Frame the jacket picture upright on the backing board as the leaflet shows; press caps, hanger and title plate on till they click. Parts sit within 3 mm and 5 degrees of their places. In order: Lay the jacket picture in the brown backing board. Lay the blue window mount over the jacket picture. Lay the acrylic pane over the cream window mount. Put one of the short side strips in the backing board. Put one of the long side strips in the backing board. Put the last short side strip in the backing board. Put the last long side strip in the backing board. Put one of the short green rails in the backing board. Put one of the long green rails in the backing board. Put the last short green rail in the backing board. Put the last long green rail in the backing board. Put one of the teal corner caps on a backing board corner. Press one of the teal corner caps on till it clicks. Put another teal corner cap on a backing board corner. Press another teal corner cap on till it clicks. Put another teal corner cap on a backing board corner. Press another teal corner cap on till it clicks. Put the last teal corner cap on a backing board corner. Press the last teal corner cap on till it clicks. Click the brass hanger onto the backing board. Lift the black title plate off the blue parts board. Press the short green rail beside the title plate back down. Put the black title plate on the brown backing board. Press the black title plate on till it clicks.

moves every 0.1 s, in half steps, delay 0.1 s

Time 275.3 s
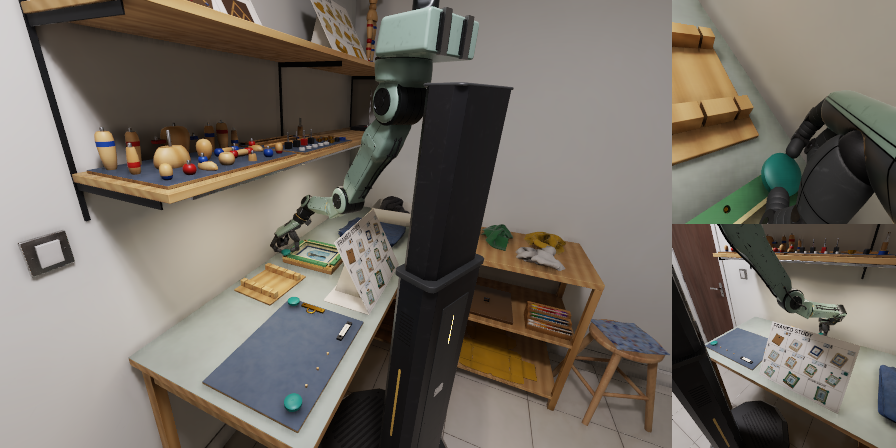C522 R444672580503600495401502490024t522527629i522585631m508554576r487552568e513585522

hold
hold
R500502500t501511497i502490496
R500504500t500504499i500496499
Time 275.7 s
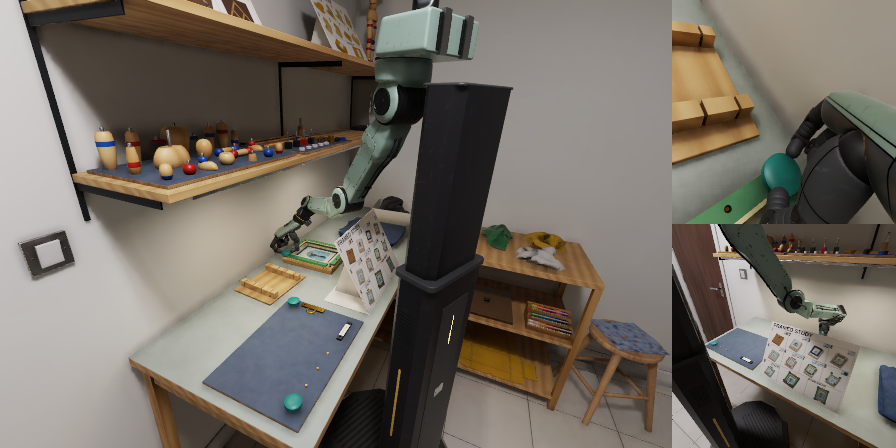C522 R444673580503600495401503490024t522527629i522584631m508554576r487552568e513585522

Rt500499500i499500500
R500498500i500501500
R500492500t500499500
R500484500t500499500i500502500
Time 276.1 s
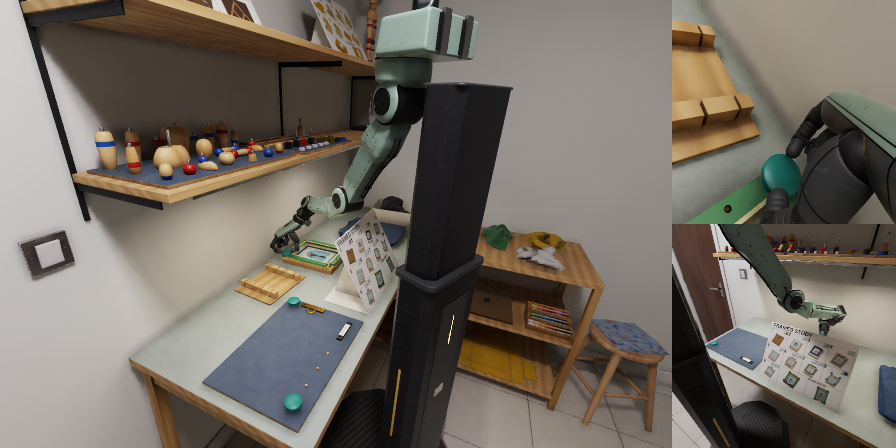C522 R444673580503600495401503490025t522526629i522585631m508554576r487552568e513585522

R500478500t500497500i500503500
R498478496500496500500t499494504i499506503m500499506r500498505
R485482491508482503500t497493508i498507507m500498509r500497508
R473486483517470504500t496495507i498506507m500498509r500497508
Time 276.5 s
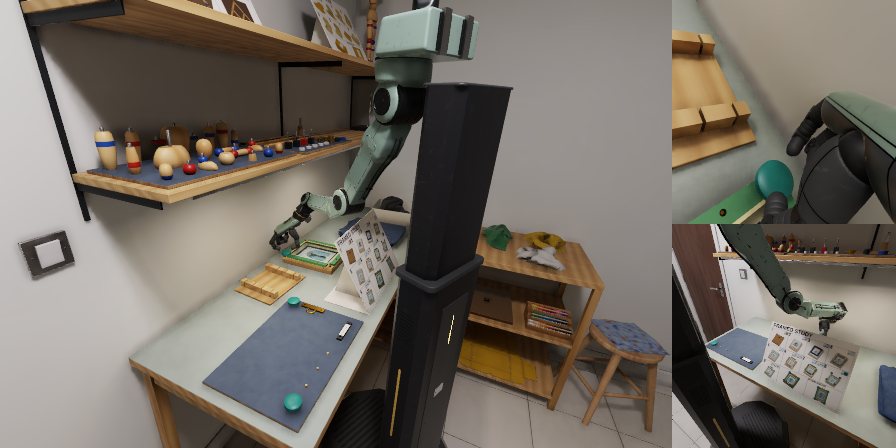C522 R443668580503600496401502487032t522521632i522590633m508553580r487550571e513586521

R470492480521464504500t499498503m500500506r500499506
R472498482519464505500m500500504r500500504
R478500485515472504500t501500500
R485502491511482504500m500500502
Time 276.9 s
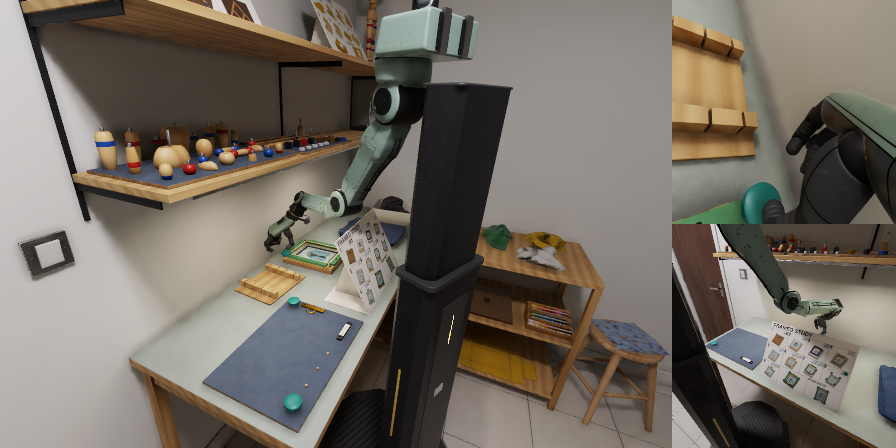C522 R437667577498599511408503462037t520518637i520595639m508552588r487548579e511587518

R491506495506490504500
R497508499
R500512500
R500512500
